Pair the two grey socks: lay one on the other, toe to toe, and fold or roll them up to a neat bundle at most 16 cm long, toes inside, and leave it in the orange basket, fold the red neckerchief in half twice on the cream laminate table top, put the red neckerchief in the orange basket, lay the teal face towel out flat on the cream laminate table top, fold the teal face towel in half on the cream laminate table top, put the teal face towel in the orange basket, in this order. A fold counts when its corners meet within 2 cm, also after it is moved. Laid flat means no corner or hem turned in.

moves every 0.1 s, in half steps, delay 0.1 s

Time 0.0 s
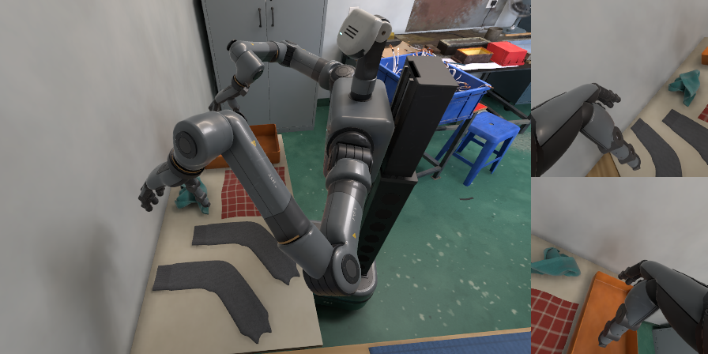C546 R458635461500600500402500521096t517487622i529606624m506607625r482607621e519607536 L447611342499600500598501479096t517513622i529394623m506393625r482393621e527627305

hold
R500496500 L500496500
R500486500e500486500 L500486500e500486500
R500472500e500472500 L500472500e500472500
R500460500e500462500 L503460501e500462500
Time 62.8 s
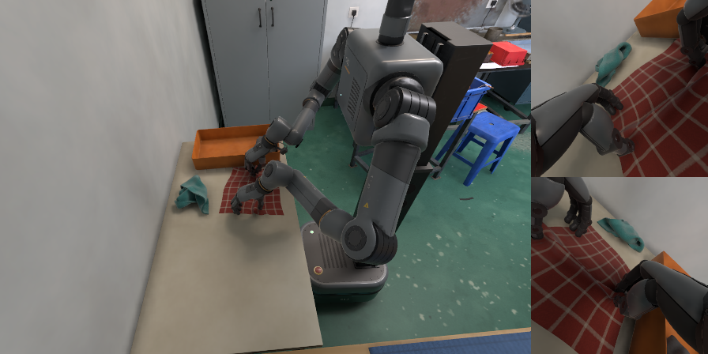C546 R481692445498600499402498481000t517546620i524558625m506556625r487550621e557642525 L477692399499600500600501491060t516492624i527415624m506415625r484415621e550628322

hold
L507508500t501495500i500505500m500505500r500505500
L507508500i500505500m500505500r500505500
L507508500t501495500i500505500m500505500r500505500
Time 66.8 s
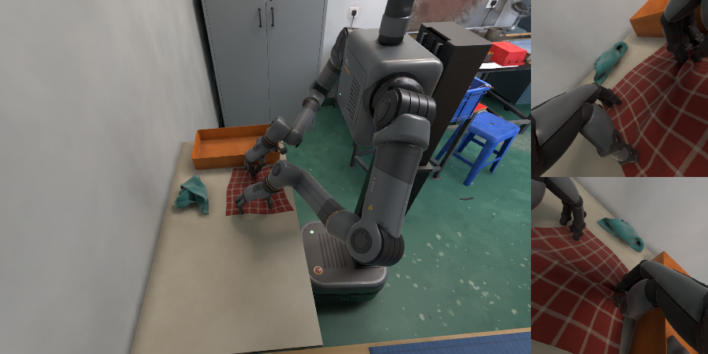C546 R481692445499600499402498481000t517546620i524558625m506556625r487550621e557642525 L483693400499600500600501492092t517506623i528401624m506394622r483404621e554629321

L502506499t500499501i500502501m500505502
L503508498i500501500m500505501
Lt500498501m500505501
L503510498i500499500m500503501
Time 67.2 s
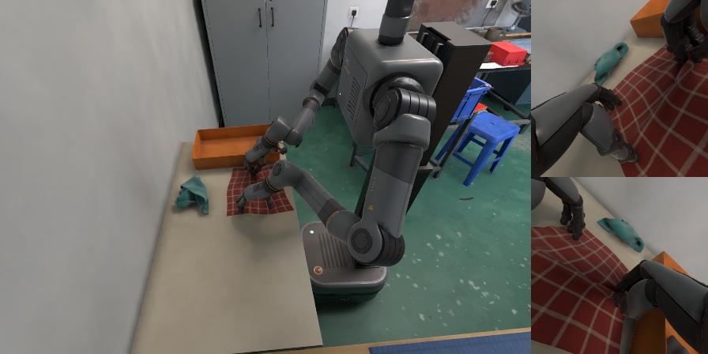C546 R481692445499600499402498481000t517546620i524558625m506556625r487550621e557642525 L483692400498600500600502491087t517506623i528404625m506401624r483403621e554629321

L503510498t500493501i500501501r500505500
Lt500489502i500504501m500503501
L503508498t500488501
Lt500487501i500505500m500504500
hold
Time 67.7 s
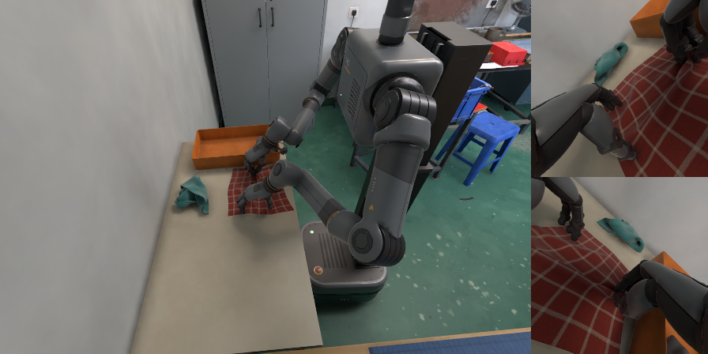C546 R481692445498600499402498481000t517546620i524558625m506556625r487550621e557642525 L483692400498600500600502491080t516501624i528406626m506403625r483408621e554629321

L501508497t501494501r500501500
Lt501496500m500502500r500503500
Lt501498500i500499500
L501506497t501499499
Lt501500500
L502508499i500499499r500501500
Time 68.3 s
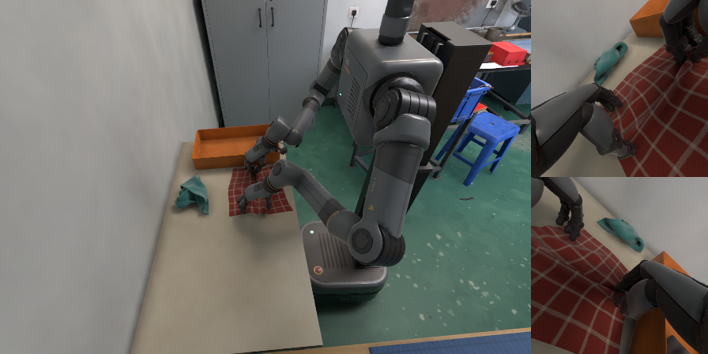C546 R481692445499600499402498481000t517546620i524558625m506556625r487550621e557642525 L483692400499600500600501491074t516497624i528408626m506405624r484411621e554629321

Lr500502500
Lm500501500
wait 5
L503506498
hold
hold
hold
Lt500503500i500498501m500498501r500497501
L502508499500500500500t500510499i501492500m500493500r499489501
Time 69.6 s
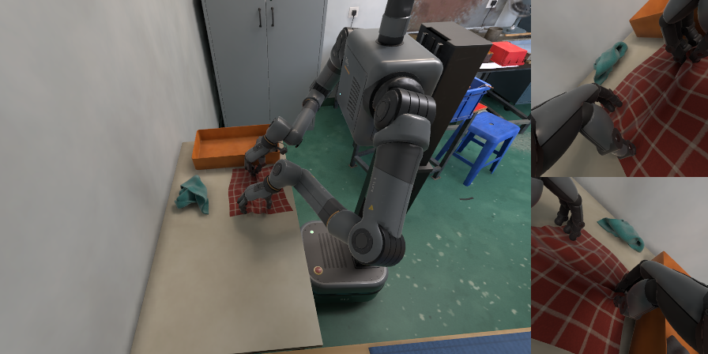C546 R481692445499600499402498481000t517546620i524558625m506556625r487550621e557642525 L483692400499600500600501491074t516497624i528408625m506406624r484413621e554629321

L499508498t501514498i501491499m500488500r499484500
L496506498t501514498i501490498m500487500
L492506498t501511498i501493499m500489500r499491499
L491506501t500507498i500496500m500493500r500495500
